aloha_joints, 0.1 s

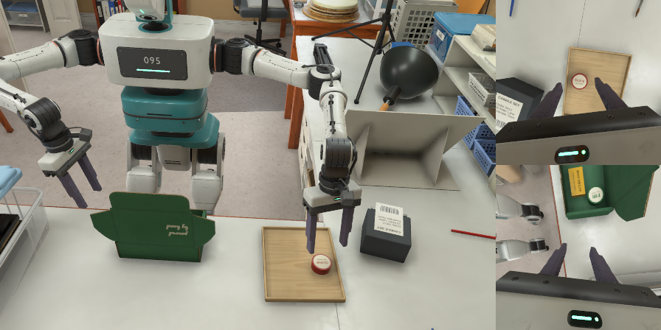R joints 93 40 -91 100 98 -80 -16, 467 -123 121, 0 21 -98, 97 -25 -6, 56. L joints 96 60 -101 64 91 -77 24, 566 515 102, 16 6 -98, 33 -94 0, 79. Torso joints 322. Base. Camera 1235 323 871, -78 -2 -62, -5 100 4
[1.670, 1.040, -1.756, 1.109, 1.590, -1.344, 0.412, 0.62, 1.617, 0.701, -1.590, 1.744, 1.718, -1.395, -0.277, 0.44, 0.322, 0.000, 0.000, 0.000]

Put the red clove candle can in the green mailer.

[1.636, 1.037, -1.756, 1.110, 1.584, -1.310, 0.418, 0.62, 1.617, 0.700, -1.591, 1.743, 1.718, -1.395, -0.278, 0.44, 0.322, 0.000, 0.000, 0.000]
